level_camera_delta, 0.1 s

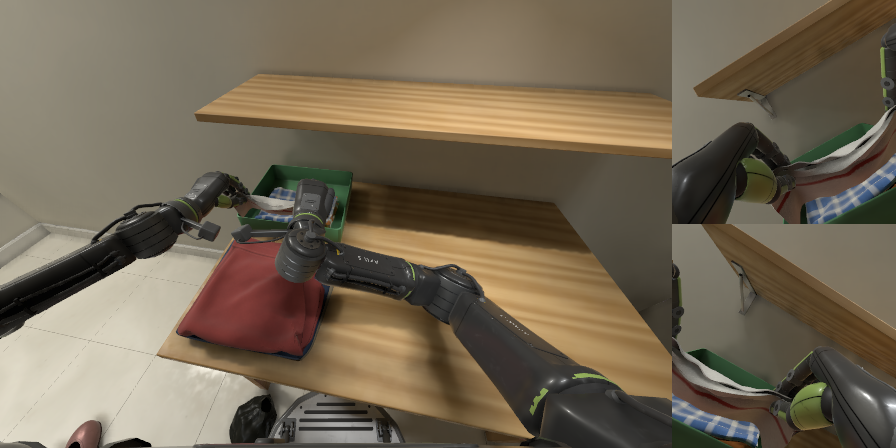R -64 351 414, -5 74 68, 13 -67 73, 0, tips 16 36 125, 22 51 126, 5 50 127, -12 47 122, -28 49 109. L -232 357 441, 29 74 61, -13 66 -74, 0, tips 14 -40 125, 19 -55 126, 4 -53 126, -12 -45 120, -28 -49 110. Base. Head 0 46. Camera 535, 0 72 70, 100 0 0

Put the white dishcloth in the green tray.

R504502516500499500501t502533485i498482492m500489494r500500500l500500500 L504501515500499500500t505468485i501518492m500511495r500500500l500500500 B500500500
